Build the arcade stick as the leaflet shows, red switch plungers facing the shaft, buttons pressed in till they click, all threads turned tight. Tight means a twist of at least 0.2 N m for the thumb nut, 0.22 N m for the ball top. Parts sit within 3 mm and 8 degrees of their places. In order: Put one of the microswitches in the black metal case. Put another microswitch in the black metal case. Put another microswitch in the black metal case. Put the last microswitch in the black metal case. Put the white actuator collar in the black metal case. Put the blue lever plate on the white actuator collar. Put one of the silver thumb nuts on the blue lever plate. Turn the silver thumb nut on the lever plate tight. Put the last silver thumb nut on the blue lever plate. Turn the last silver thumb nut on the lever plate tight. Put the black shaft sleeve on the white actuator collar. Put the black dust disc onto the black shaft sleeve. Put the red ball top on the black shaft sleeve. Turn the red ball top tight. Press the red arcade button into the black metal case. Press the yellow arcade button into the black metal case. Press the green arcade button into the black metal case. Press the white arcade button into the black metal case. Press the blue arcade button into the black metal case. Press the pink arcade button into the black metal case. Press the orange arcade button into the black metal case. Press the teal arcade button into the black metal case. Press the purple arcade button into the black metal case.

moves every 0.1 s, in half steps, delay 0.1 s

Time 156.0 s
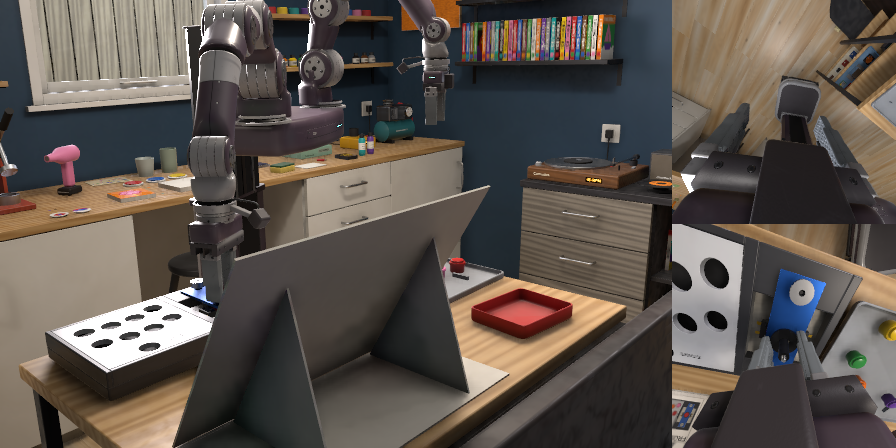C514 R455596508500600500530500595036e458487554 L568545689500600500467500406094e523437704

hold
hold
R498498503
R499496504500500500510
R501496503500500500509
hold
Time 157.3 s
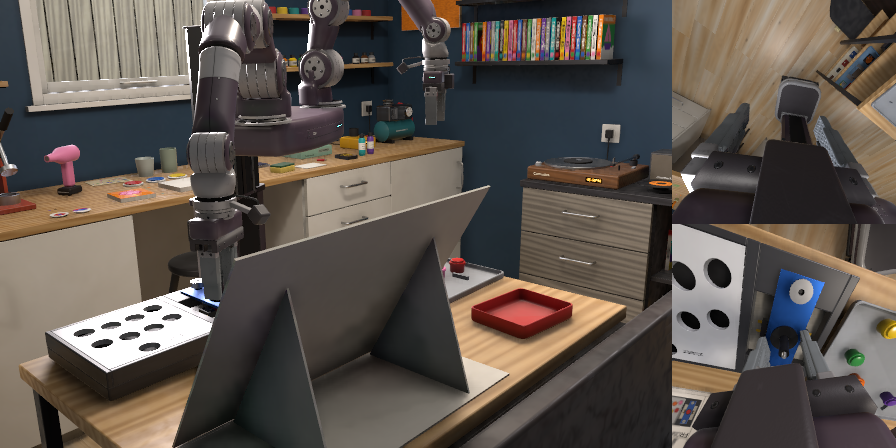C514 R455592507500600500530500595045e458485555 L568545689500600500467500406094e523437704

R506416509500484500500
R523426523500472500500
R545446541502458501500
R568470564502444501500
R587490582502434501500
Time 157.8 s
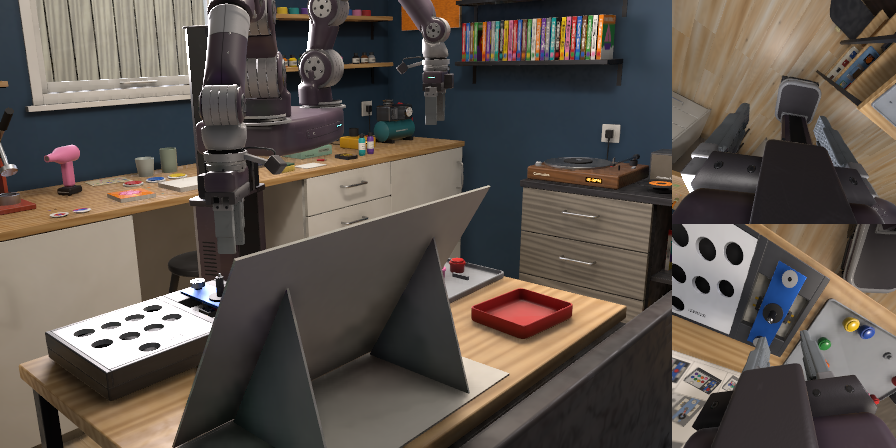C514 R461575513499600499505501600045e461470562 L568545689500600500467500406094e523437704

R598504591503430499500
R600512592501428498503
R600518592501428498500
R600518592501428498500
R601516593503426499500e562500543 Le500498500
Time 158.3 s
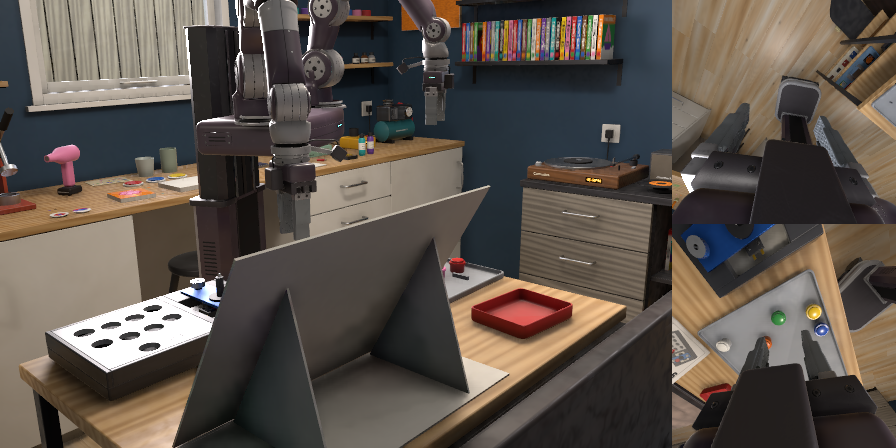C514 R487578536499600499445500584048e475462572 L568545689500600501467500406094e523437704

R601516593503426499500
R600518595501428498500
R600518595501428498500
R600516595501428498500
R599516594501428498500
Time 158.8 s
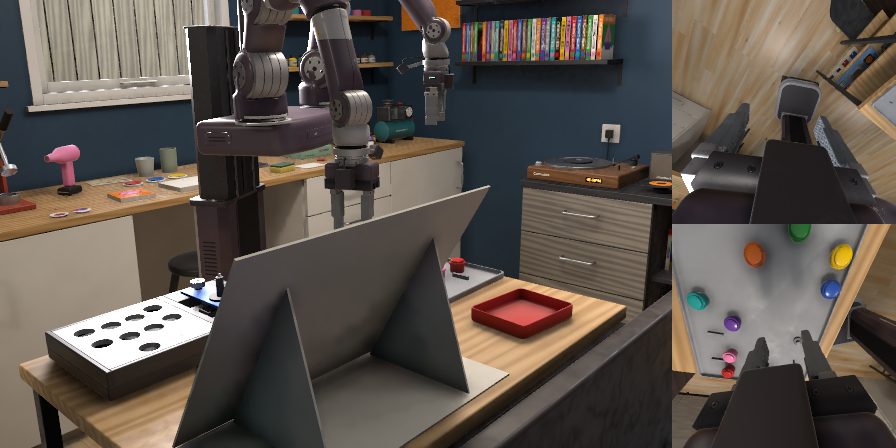C514 R513582560499600499405499533048e492462584 L568545689500600500467500406094e523437704

R599518594502428497500
R596522590502428497500
R584530577501436498500
R566540563501446498500
R540546541503466499500
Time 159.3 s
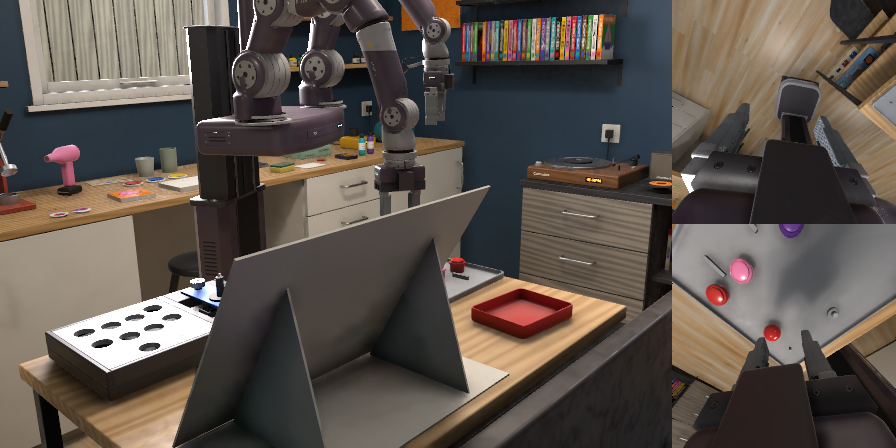C514 R536589581499600499404499473048e509468596 L568545689500600500467500406094e523437704

R518544519502484497500
R506532506
R501516503
R499506502500500500500
hold
